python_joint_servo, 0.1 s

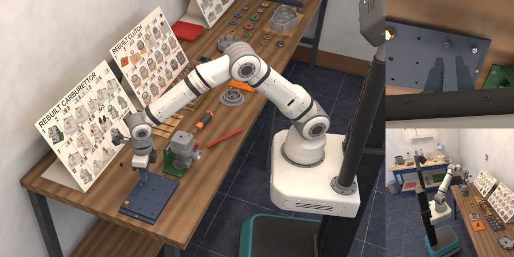R joints -24 38 87 0 55 24, 610 242 917, -1 0 -100, 0 -100 0, 17. Torso joints 464. Base. Camera 287 1340 2119, 11 -75 -66, -99 -14 0
arm.servo_j([-0.415, 0.671, 1.517, 0.002, 0.961, 0.416])
arm.gripper.move(0.017)
torso.move(0.464)
base.move(0.000, 0.000, 0.000)

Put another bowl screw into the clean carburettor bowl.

arm.servo_j([-0.413, 0.706, 1.495, 0.005, 0.940, 0.403])
